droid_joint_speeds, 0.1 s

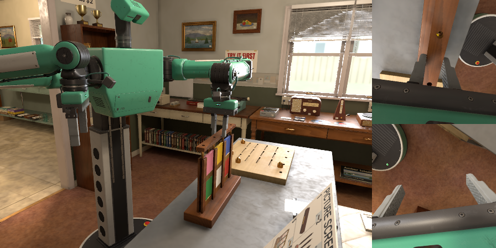R joints 102 81 -92 123 -83 97 -12, 436 -412 320, 0 0 -100, 82 -58 0, 110. L joints 92 20 -91 91 92 -89 -2, 595 18 267, 0 -1 -100, -96 -29 1, 27. Torso joints 723. Base. Camera 1106 -704 527, -66 71 -25, 73 68 1

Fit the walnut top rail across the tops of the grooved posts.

[0.00, 0.00, 0.00, 0.00, 0.00, 0.00, 0.00, 0.00, -0.06, 0.00, -0.04, 0.01, -0.08, 0.05, -0.01, 1.00, 0.000, 0.000, 0.000, 0.00]
